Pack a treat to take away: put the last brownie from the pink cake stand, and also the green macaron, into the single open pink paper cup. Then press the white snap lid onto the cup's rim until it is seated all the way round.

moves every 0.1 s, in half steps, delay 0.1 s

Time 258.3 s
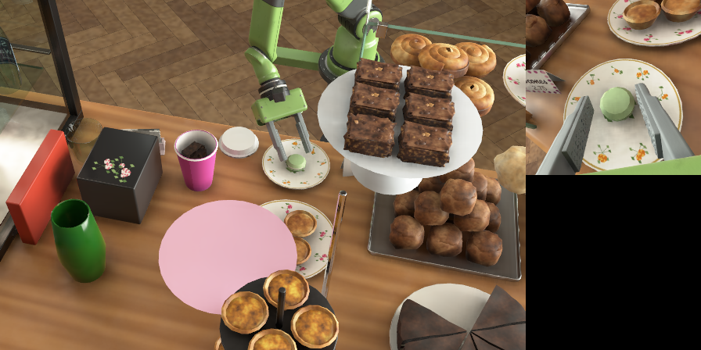C549 R527768494534557425409500459051

R503514490
R502508495
hold
R500500500
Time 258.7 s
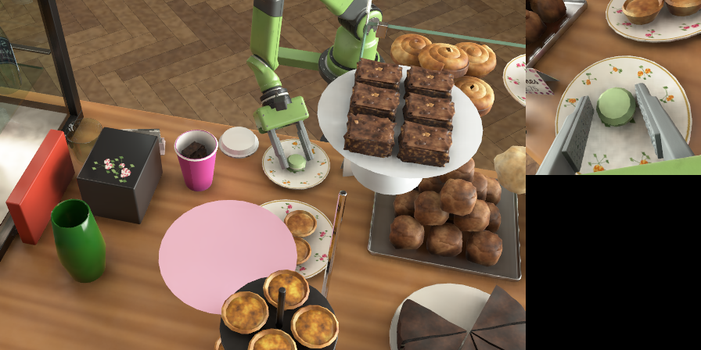C549 R527771493534557425409500459051

hold
hold
R500500500500500500490
hold
hold
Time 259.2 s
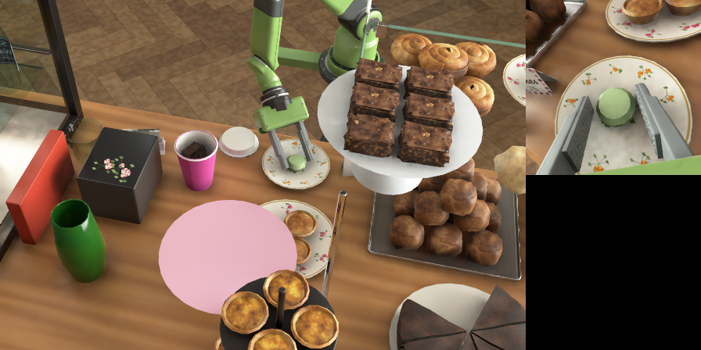C549 R527771493534557425409500459050

hold
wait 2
R500490500
R498480501
R493462503503500501500
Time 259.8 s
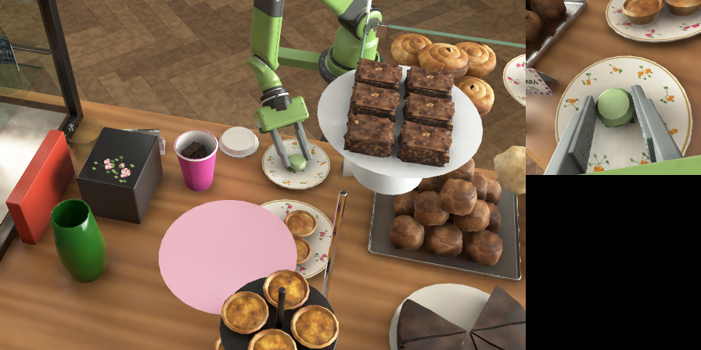C549 R527771493534557425409500459041

R486450503506498504500
R475442497514494508500
R463444493521490509500
R451448491526486512500
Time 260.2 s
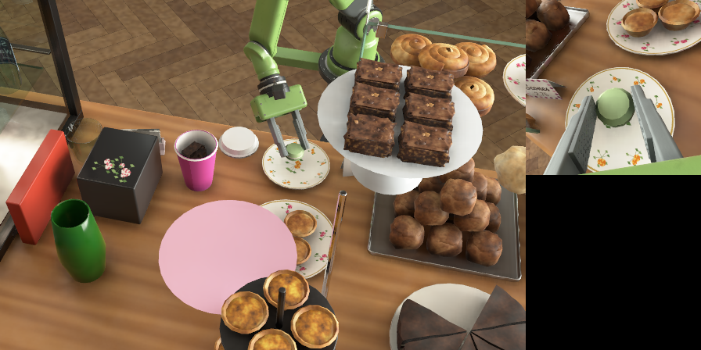C549 R525762493534561429410500457041

R444452489529486515500
R440454489531484518500
R438454489531484520500
R438454489531484520500
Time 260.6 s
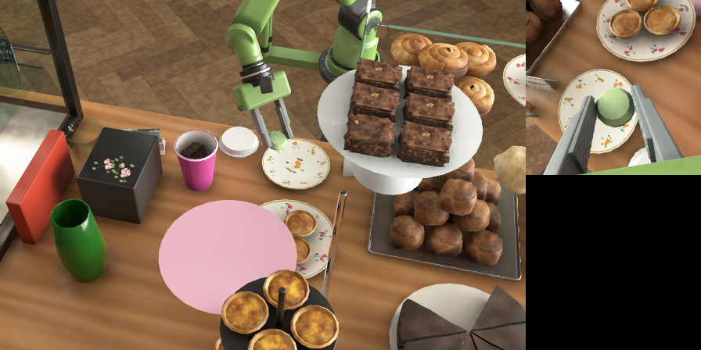C549 R514751491533577445415500448041

R438454489531486520500
R436456490529486521500
R434462491528486523500
R434474489528484523500
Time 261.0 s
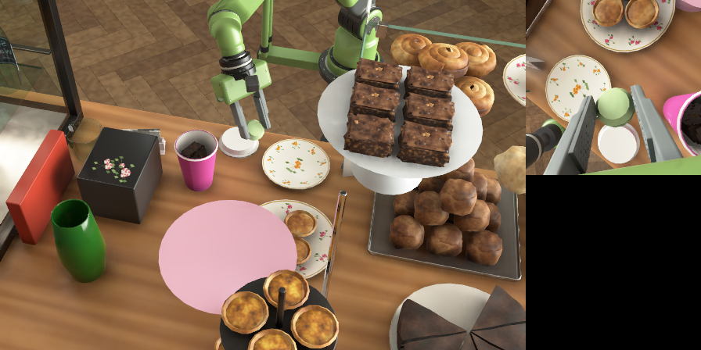C549 R502742489526590466420500439041

R434484489528484523500
R434496489527484526500
R433500487525484527500
R435504486525484525500
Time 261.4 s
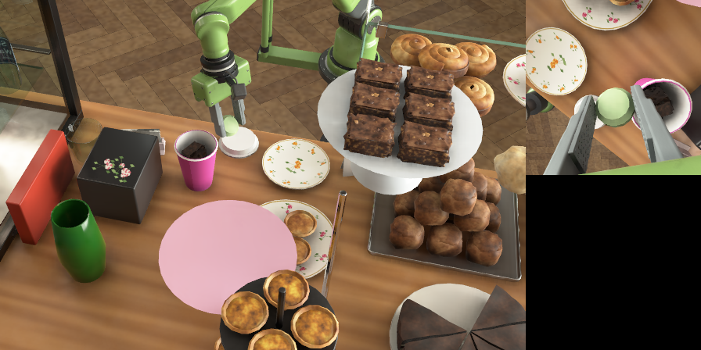C549 R489738486513598487427500431041

R438502489522486524500
R450502491519488521500
R461500493513492517500
R479500495508496510500
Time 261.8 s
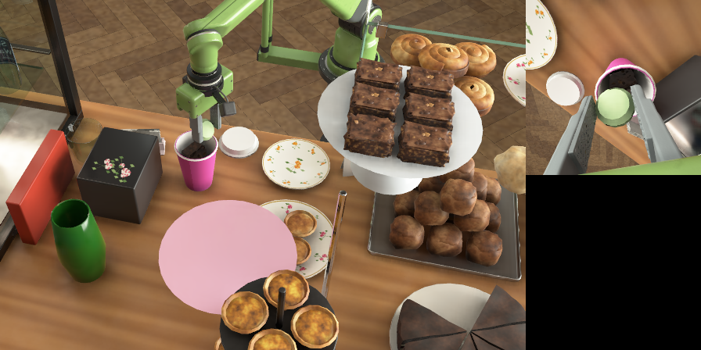C549 R477739484498600502434500424041

hold
R499500498
hold
hold
hold
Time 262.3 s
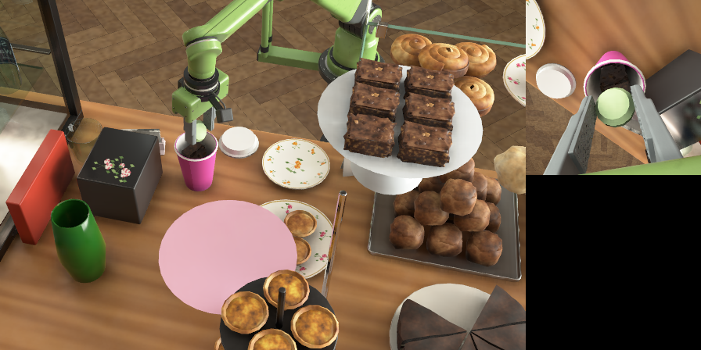C549 R474739483493600506436500423041

R500502500501498502500
R500506500501498504500
R502512499505500507500
R504516499507500508500
R506518498511500511500
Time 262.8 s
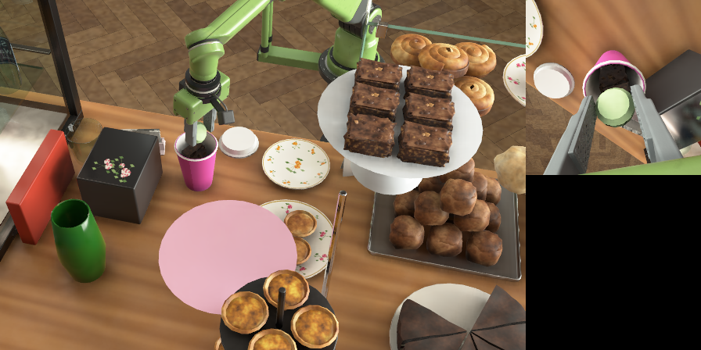C549 R474740483491599507436500423041

R504520499511500513500
R503522497509500514500
R502520499509500514500
R504516499508500510500
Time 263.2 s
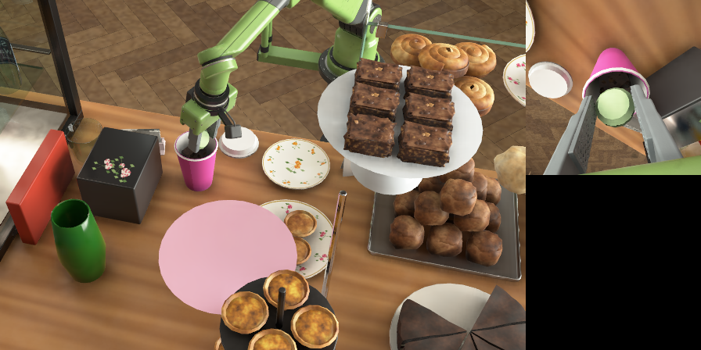C549 R475744483483598514436500423041

R502512499507500508500
R502508499
hold
hold
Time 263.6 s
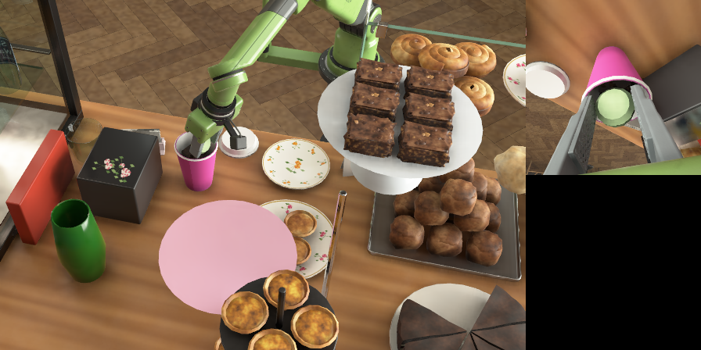C549 R476746483477596518436500423041

hold
R500500500500500500508
hold
hold
hold
